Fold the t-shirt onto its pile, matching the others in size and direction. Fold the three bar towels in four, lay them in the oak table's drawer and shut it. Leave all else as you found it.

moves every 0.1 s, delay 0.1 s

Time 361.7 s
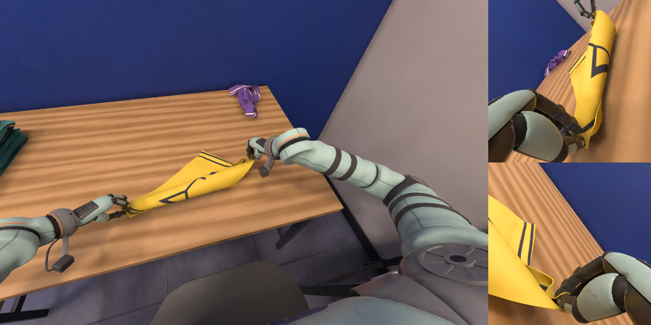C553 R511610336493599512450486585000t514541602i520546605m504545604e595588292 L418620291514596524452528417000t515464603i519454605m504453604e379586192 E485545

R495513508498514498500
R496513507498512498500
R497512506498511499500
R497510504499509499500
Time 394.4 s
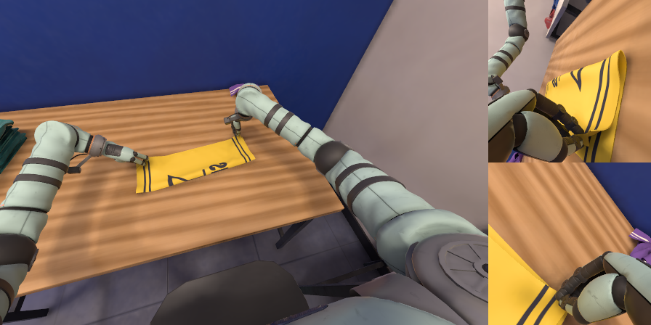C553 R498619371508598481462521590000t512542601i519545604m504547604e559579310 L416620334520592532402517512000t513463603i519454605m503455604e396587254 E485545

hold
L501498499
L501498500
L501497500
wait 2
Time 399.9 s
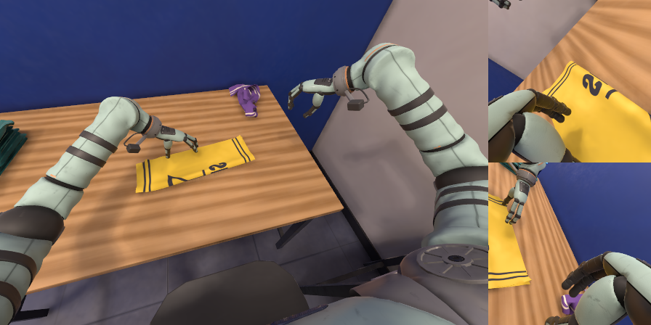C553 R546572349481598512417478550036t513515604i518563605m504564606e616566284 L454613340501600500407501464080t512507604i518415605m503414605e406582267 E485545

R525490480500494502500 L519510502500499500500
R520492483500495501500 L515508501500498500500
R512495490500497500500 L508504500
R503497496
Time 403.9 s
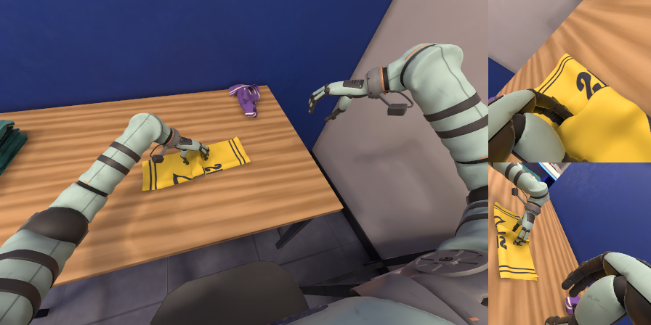C553 R554569343479597511414476544036t513515604i518563605m504564606e621565276 L460624342500600500407500463061t512498604i518423605m504424605e412587268 E485545

Lt500499500i500502500m500502501
Lt500487502i499509501m500503501
Lt501475500i499516500m500507500
Lt502468497i499520499m500510499
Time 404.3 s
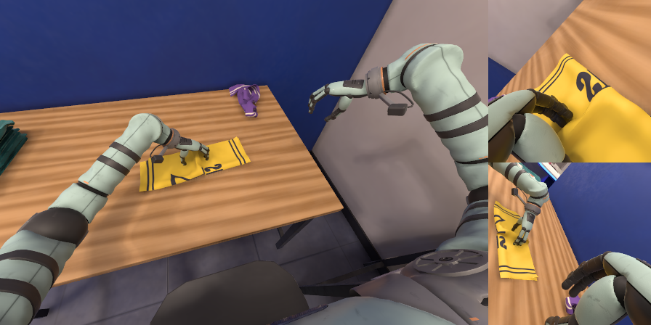C553 R554569343479597511414476544036t513515604i518563605m504564606e621565276 L460624342501600500407501463059t512497605i518426605m504425605e412587267 E485545

Li500516498m500510499
Lt501484496i500511498m500510499
Lt500496499i500507499m500509500
Lt499501501i500504500
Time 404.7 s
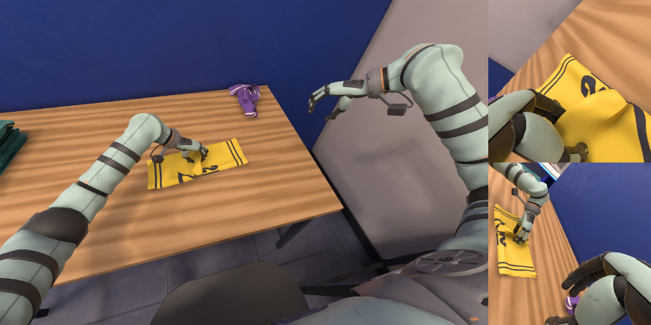C553 R554569343479597511414476544036t513515604i518563605m504564606e621565276 L460624341500600500407500463017t514470601i517443604m504437604e412587267 E485545

Lt499507502i500498501m500501501
Lt499515503i500489502m500493501
Lt499520502i500484501m500488501
Lt500519501i501484501m500488501
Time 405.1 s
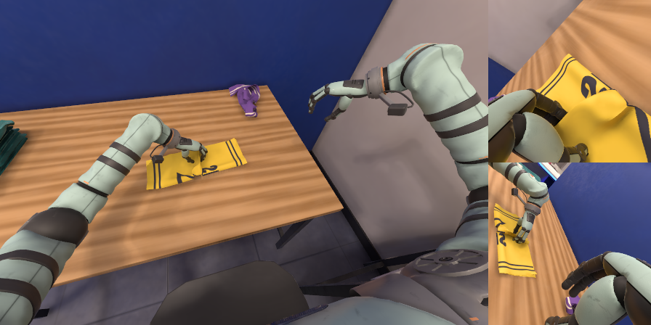C553 R554569343479597511414476544036t513515604i518563605m504564606e621565276 L460624342501600500407500463026t513478604i517441605m504438605e412587267 E485545

Lt500517500i501487500m500490500
Lt500513500i501491500m500493500
Lt500510499
Lt500501500i500501500m500501501
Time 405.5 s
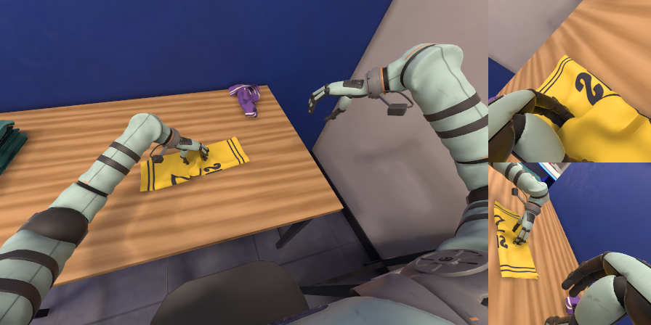C553 R554569343479597511414476544036t513515604i518563605m504564606e621565276 L460624342500600500407500463056t513495604i518426605m504427605e412587267 E485545

Lt500489500i500506500m500503500
Lt501477499i499513500m500507500
Lt502469495i499518498m500510499
Lt502472494i499517498m500510499
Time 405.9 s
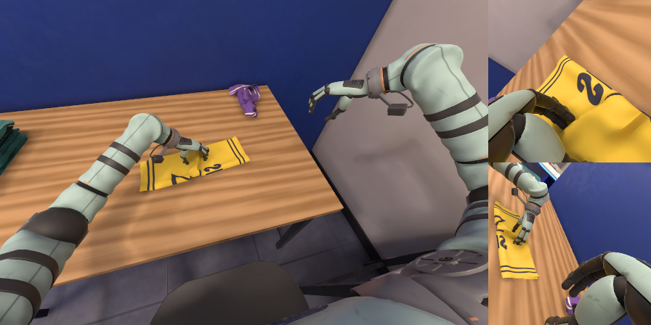C553 R554569343479597511414476544036t513515604i518563605m504564606e621565276 L460624342500600500407500463041t513485604i518433605m504431605e412587268 E485545

Lt502481495i500515497m500510499
Lt500495499i500508499m500507500
Lt500502501i500503499m500504500
Lt499510503i500497501m500499501
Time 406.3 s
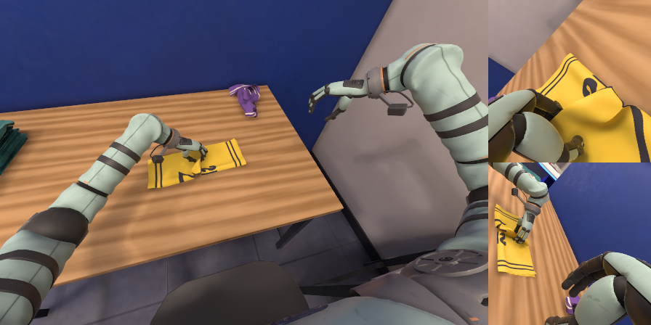C553 R554569343479597511414476544036t513515604i518563605m504564606e621565276 L460624342501600500407500463009t514465600i517446604m504441604e412587267 E485545

Lt498517504i500491501m500495501
Lt499518504i501490502m500494502
Li501490501m500494501
Lt500510501i501492501m499495501
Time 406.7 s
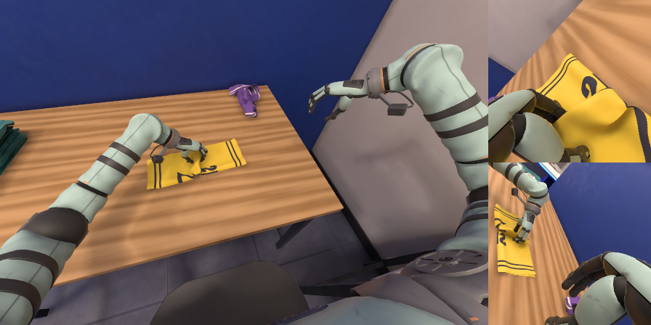C553 R554569343479597511414476544036t513515604i518563605m504564606e621565276 L460624342501600500407500463028t513479604i518439605m504438605e412587267 E485545

Lt500508500i500494500
Lt500508500
Li500497500
Lm500498501
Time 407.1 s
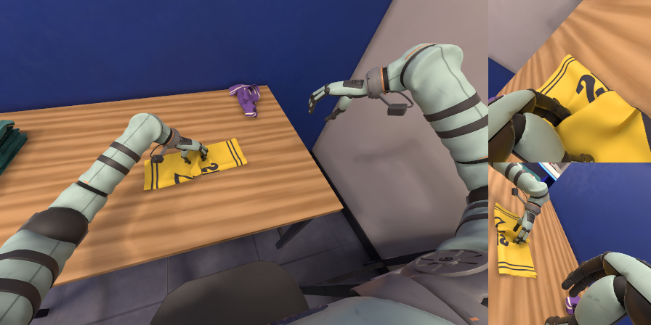C553 R554569343479597511414476544036t513515604i518563605m504564606e621565276 L460624342500600500407500463040t513487604i518433605m503435605e412587268 E485545

Lt500500501i500501500m500500501
Lt501488499i500506500m500503500
Lt501478496i499513498m500506498
Lt502471492i499518497m500509498
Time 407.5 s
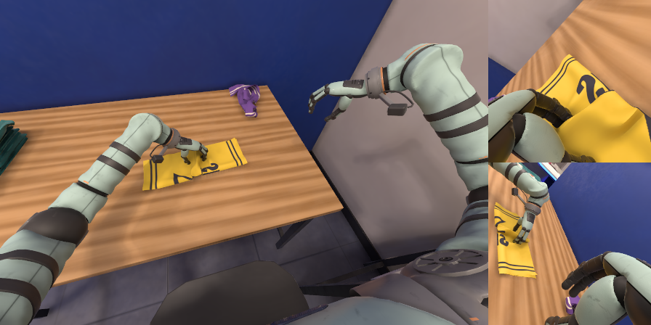C553 R554569343479597511414476544036t513515604i518563605m504564606e621565276 L460624342500600500407500463031t513481604i518438605m503437605e412587268 E485545

Lt502475492i499516496m500510498
Lt501485495i500511497m500508499
L499499498i500508498m500507499
Lt500497500i500506499m500504500
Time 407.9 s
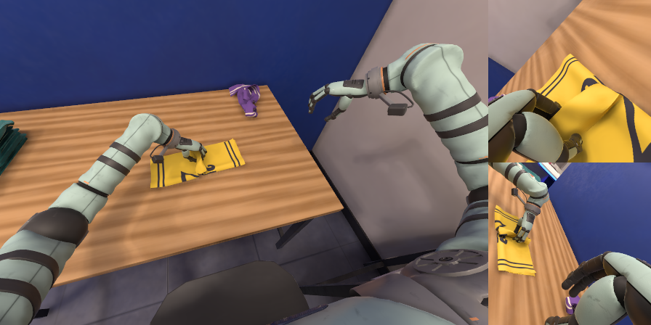C553 R554569343479597511414476544036t513515604i518563605m504564606e621565276 L460624341500600500407500463002t514462599i517448603m503446603e412587267 E485545

Lt500494499i500509498m501505500
Lt500496499i500507498
Lt501490497i500511497m500506499
Lt500492497i500510497m500505499
Lt501488494i500513495m500506498
Lt501486494i499514495m500507498
Lt501486493i499515494
hold
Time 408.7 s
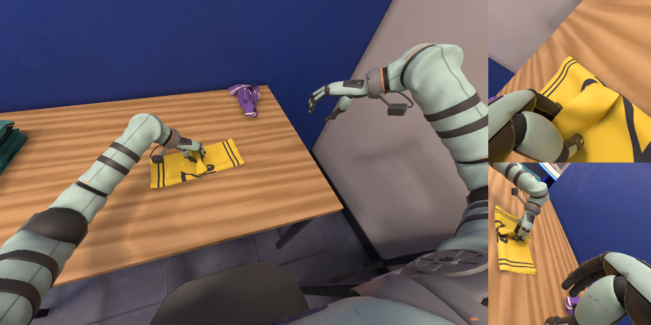C553 R554569343479597511414476544036t513515604i518563605m504564606e621565276 L460624341500600500407500463000t515462601i517449604m503451604e412587267 E485545

Lt501485493i500516494m501507497
hold
hold
Lt501484492
Lm500508497
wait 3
L499493499
L499485499t501483492
L499479499i500516493
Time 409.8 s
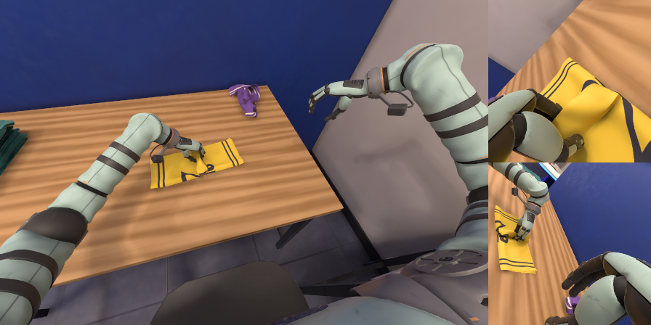C553 R554569343479597511414476544036t513515604i518563605m504564606e621565276 L460622341500600500407500463000t515463601i517449605m504452604e411586268 E485545

L499476498
L500473498i499517493
L500471498
L499469499m500508496
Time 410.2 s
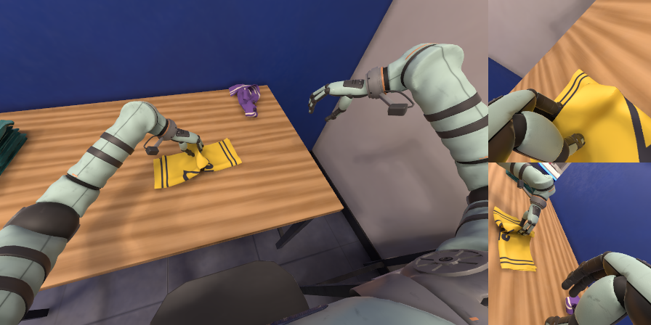C553 R554569343479597511414476544036t513515604i518563605m504564606e621565276 L460612341500600500407500463000t516463601i518449605m504451605e409581269 E485545

L499468499
L500467499500499500500
L499467499
L498466498501497499500
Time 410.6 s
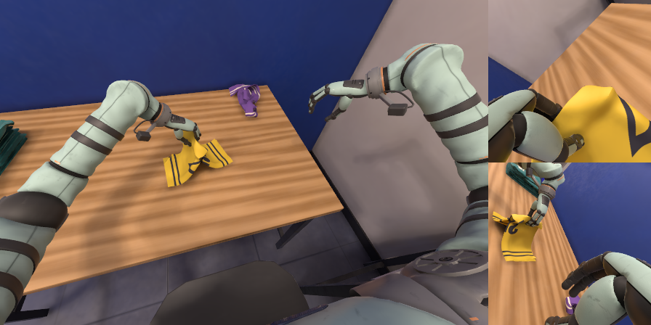C553 R554569343479597511414476544036t513515604i518563605m504564606e621565276 L460598341500600500408500462000t515463602i517449605m503452605e407573272 E485545

L498466497501495497500
L497467496501494497500
L495468496501494498500e495489501
L495470496501495498500
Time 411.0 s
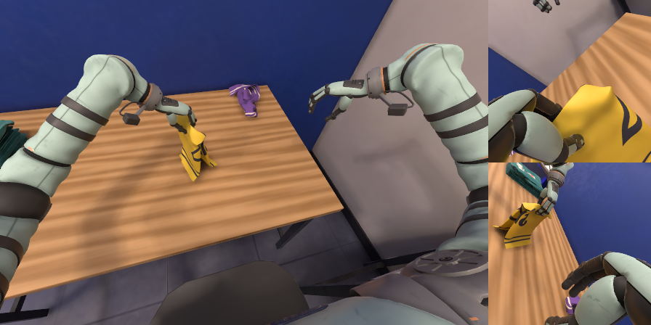C553 R554569343479597511414476544036t513515604i518563605m504564606e621565276 L459584340503600502411503455000t515463602i517449605m503452605e403567272 E485545

L495471496501495497500
L495473496501495498500
L494475495501496498500
L495478496501497498500
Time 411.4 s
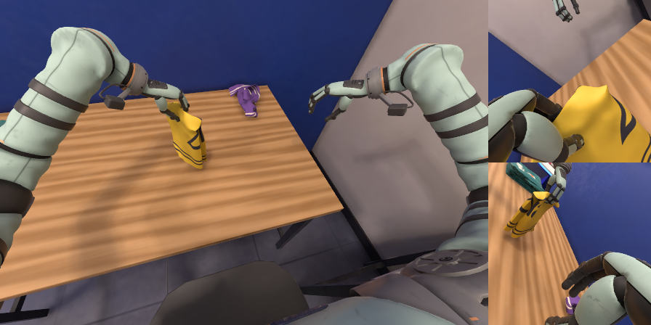C553 R555569343479597511414476544036t513515604i518563605m504564606e621565276 L457572339506600504415507448000t515463602i517449605m503452605e400562272 E485545

L496482496501497499500
L497489497
hold
hold
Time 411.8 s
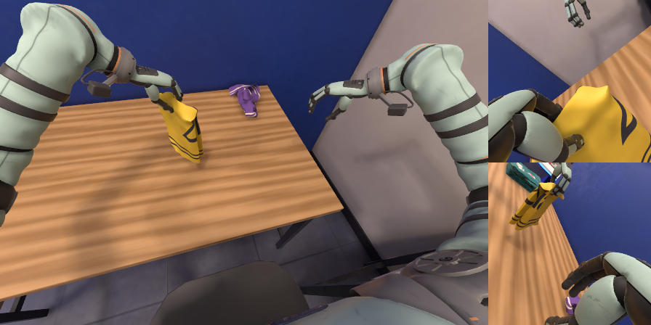C553 R555569343479597511414476544036t513515604i518563605m504564606e621565276 L456566339507600505416508446000t515463602i517449605m503452605e398559272 E485545

hold
hold
hold
hold
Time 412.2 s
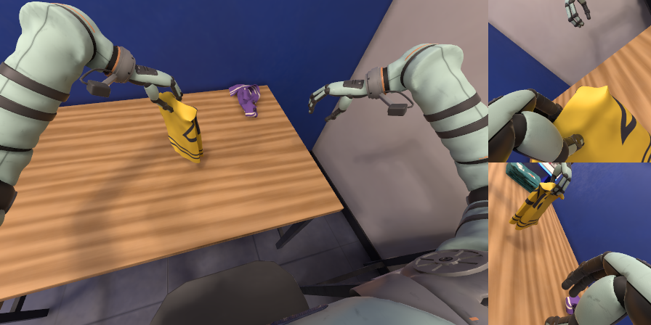C553 R555569343479597511414476544036t513515604i518563605m504564606e621565276 L456566339507600505416508446000t515463602i517449605m503452605e398559272 E485545

hold
hold
hold
hold
